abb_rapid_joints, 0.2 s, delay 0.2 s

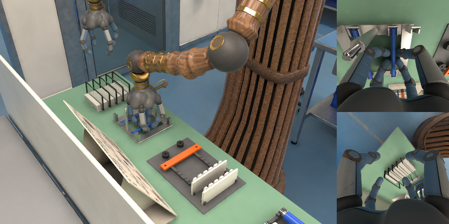R joints 89 39 -100 112 39 -101 -78, 519 -388 191, 0 0 -100, -18 98 0, 99, tips 0 -59 179, 59 0 179, 0 59 179, -59 0 179. L joints 25 50 -115 86 49 -75 42, 495 14 19, -4 10 -99, -81 58 9, 27, tips 0 24 177, 23 -1 177, 1 -23 177, -22 1 177. Torso joints 603. Base. Camera 945 1001 928, -38 -69 -62, -87 49 0
T_ROB_R: MoveAbsJ [89.5,39.1,-99.9,111.9,39.2,-100.8,-78.3], vmax, fine, tool0;
T_ROB_R: g_MoveTo 99.3;
T_ROB_R: Set_thumb [0.0,-59.4,178.9];
T_ROB_R: Set_index [59.4,0.2,178.6];
T_ROB_R: Set_middle [-0.1,59.5,178.8];
T_ROB_R: Set_ring [-59.5,0.0,178.9];
T_ROB_L: MoveAbsJ [25.2,49.5,-114.5,85.7,48.7,-74.8,42.2], vmax, fine, tool0;
T_ROB_L: g_MoveTo 27.2;
T_ROB_L: Set_thumb [0.0,23.6,176.6];
T_ROB_L: Set_index [23.3,-0.9,177.3];
T_ROB_L: Set_middle [1.3,-23.2,177.2];
T_ROB_L: Set_ring [-22.3,1.3,177.4];
Set_torso [603.0];
Set_base [0.0,0.0,0.0];

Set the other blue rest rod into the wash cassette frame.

T_ROB_R: MoveAbsJ [89.5,39.1,-99.8,112.0,39.3,-100.9,-78.2], vmax, fine, tool0;
T_ROB_R: g_MoveTo 99.6;
T_ROB_R: Set_thumb [0.0,-59.6,179.0];
T_ROB_R: Set_index [59.5,0.3,178.5];
T_ROB_R: Set_middle [-0.1,59.6,178.8];
T_ROB_R: Set_ring [-59.6,0.0,178.8];
T_ROB_L: MoveAbsJ [26.2,51.7,-114.5,90.0,50.0,-77.1,43.8], vmax, fine, tool0;
T_ROB_L: g_MoveTo 34.8;
T_ROB_L: Set_thumb [0.0,28.4,179.0];
T_ROB_L: Set_index [27.2,-0.9,178.3];
T_ROB_L: Set_middle [0.3,-26.7,178.2];
T_ROB_L: Set_ring [-27.8,0.9,178.4];
Set_torso [601.9];
Set_base [-0.1,0.1,0.0];
